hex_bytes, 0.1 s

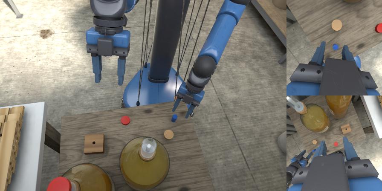R -71 399 281, -5 89 -45, -100 -1 9, 50. L 195 695 327, -20 91 -36, -87 0 49, 49. Base. Camera 818, 4 87 50, 100 -5 0

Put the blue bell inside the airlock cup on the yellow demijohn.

7BB83F7E07F480582078A7D582384680381580979E800800800
